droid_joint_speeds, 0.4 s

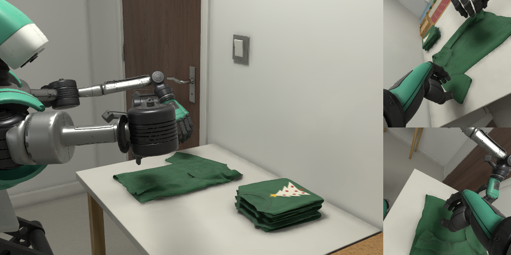R joints 109 38 -100 113 94 -43 -2, 448 42 95, 3 4 -100, 24 97 5, 28, tips 15 25 124, 21 68 125, 4 68 125, -13 69 122, -27 71 110. L joints 85 34 -62 57 101 -78 -76, 657 186 77, 17 1 -99, -2 100 0, 28, tips 15 -25 124, 21 -68 125, 4 -69 125, -13 -69 122, -28 -71 109. Torso joints 184. Base. Camera -26 -1136 593, 47 83 -30, 87 -49 1

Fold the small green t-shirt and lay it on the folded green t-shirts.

[-0.09, -0.31, 0.05, -0.16, 0.12, -0.08, -0.23, 0.71, 0.000, 0.000, 0.000, 0.000, 0.000, 0.000, 0.000, 0.000, 0.000, 0.000, 0.000, 0.000, 0.000, 0.000, 0.000, 0.00, -0.08, 0.01, -0.16, -0.01, 0.02, -0.14, 0.71, 0.000, 0.000, 0.000, 0.000, 0.000, 0.000, 0.000, 0.000, 0.000, 0.000, 0.000, 0.000, 0.000, 0.000, 0.000, 0.000, 0.000, 0.000, 0.000]
